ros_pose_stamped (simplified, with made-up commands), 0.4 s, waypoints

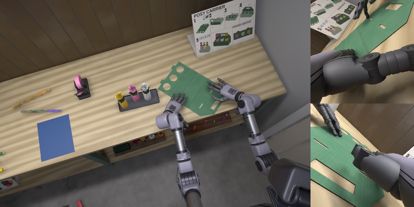R 697 -112 790, 27 19 -94, 75 58 33, 44, tips 64 89 68, 30 143 97, 5 153 102, -16 105 122, -45 124 83. L 673 163 773, 16 -3 -99, -70 70 -14, 96, tips 118 1 52, 30 -144 96, 5 -155 100, -20 -145 97, -45 -123 84. Base. Camera 244 283 2144, 35 -1 -94, -22 -97 -8
right_pose: {position: {x: 0.6967, y: -0.1124, z: 0.7901}, orientation: {x: 0.437, y: 0.884, z: 0.147, w: 0.079}}
right_gripper: {position: 0.0442}
right_thumb: {thumb_x: 0.0643, thumb_y: 0.0891, thumb_z: 0.0681}
right_index: {index_x: 0.0303, index_y: 0.1433, index_z: 0.0969}
right_middle: {middle_x: 0.0050, middle_y: 0.1532, middle_z: 0.1019}
right_ring: {ring_x: -0.0160, ring_y: 0.1054, ring_z: 0.1218}
right_little: {little_x: -0.0447, little_y: 0.1238, little_z: 0.0834}
left_pose: {position: {x: 0.6726, y: 0.1626, z: 0.7726}, orientation: {x: -0.383, y: 0.920, z: -0.048, w: 0.070}}
left_gripper: {position: 0.0960}
left_thumb: {thumb_x: 0.1184, thumb_y: 0.0011, thumb_z: 0.0524}
left_index: {index_x: 0.0304, index_y: -0.1441, index_z: 0.0962}
left_middle: {middle_x: 0.0050, middle_y: -0.1550, middle_z: 0.0999}
left_ring: {ring_x: -0.0201, ring_y: -0.1449, ring_z: 0.0973}
left_little: {little_x: -0.0445, little_y: -0.1231, little_z: 0.0838}
base: {forward: 0.0000, left: 0.0000, turn_left: 0.000}

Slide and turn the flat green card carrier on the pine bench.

right_pose: {position: {x: 0.6707, y: -0.1639, z: 0.7841}, orientation: {x: 0.405, y: 0.901, z: 0.143, w: 0.064}}
right_gripper: {position: 0.0435}
right_thumb: {thumb_x: 0.0637, thumb_y: 0.0884, thumb_z: 0.0685}
right_index: {index_x: 0.0307, index_y: 0.1434, index_z: 0.0967}
right_middle: {middle_x: 0.0050, middle_y: 0.1537, middle_z: 0.1014}
right_ring: {ring_x: -0.0151, ring_y: 0.1009, ring_z: 0.1233}
right_little: {little_x: -0.0452, little_y: 0.1248, little_z: 0.0821}
left_pose: {position: {x: 0.5911, y: 0.1196, z: 0.7626}, orientation: {x: -0.326, y: 0.943, z: -0.041, w: 0.059}}
left_thumb: {thumb_x: 0.1186, thumb_y: 0.0018, thumb_z: 0.0527}
left_index: {index_x: 0.0300, index_y: -0.1436, index_z: 0.0964}
left_middle: {middle_x: 0.0050, middle_y: -0.1529, middle_z: 0.1022}
left_ring: {ring_x: -0.0197, ring_y: -0.1450, ring_z: 0.0972}
left_little: {little_x: -0.0441, little_y: -0.1232, little_z: 0.0838}
base: {forward: 0.0009, left: 0.0007, turn_left: 0.001}
